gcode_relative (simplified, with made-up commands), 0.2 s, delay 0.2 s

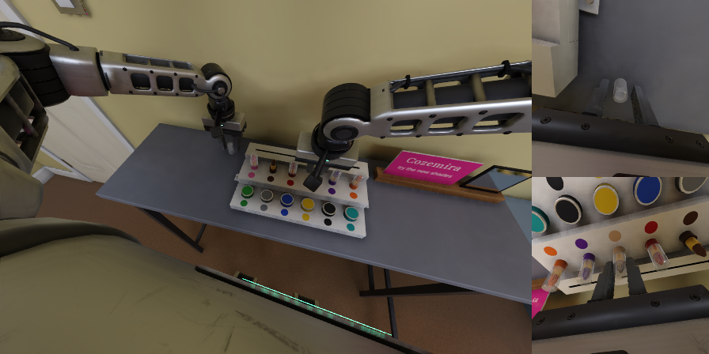R 404 -13 90, 28 2 -96, -7 100 0, 19. L 463 257 27, 0 0 -100, -7 100 0, 35. Base. Head 18 55. Camera 108 22 443, 54 18 -82, 31 -95 0

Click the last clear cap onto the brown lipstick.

T1 G91 G1 X0.0 Y0.0 Z2.5 A0.0 B0.0 C0.3 S34.6
T2 G91 G1 X-0.1 Y-0.1 Z2.9 A0.0 B0.0 C0.0 S12.4
